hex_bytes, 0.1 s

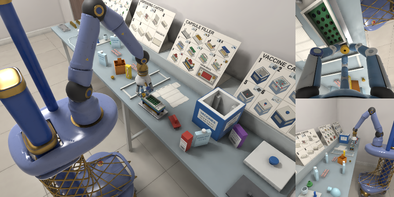R -25 806 882, 1 100 1, -98 1 21, 28, tips 0 -21 146, 19 11 147, -20 11 146. Base. Camera 906, 0 69 72, 100 0 0

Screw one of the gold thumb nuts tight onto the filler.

800800800800800800E468008257E87D27EB7DD82D7E87DC800800800
